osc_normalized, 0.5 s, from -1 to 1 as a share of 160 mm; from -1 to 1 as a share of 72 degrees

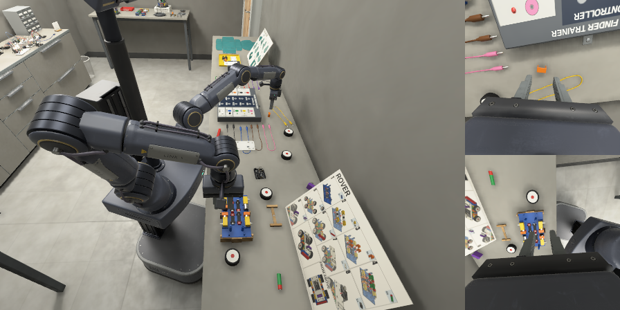R 360 -189 271, 0 0 -100, -94 -33 0, 30. L 394 733 85, 0 0 -100, -10 100 0, 44. Base. Camera 467 -528 853, -17 68 -71, 96 29 4

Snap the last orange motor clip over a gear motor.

[0.003, -0.001, -0.002, 0.000, 0.000, 0.000, 0.46, -0.006, -0.013, -0.128, 0.000, 0.001, -0.007, 0.21, 0.000, 0.000, 0.000]
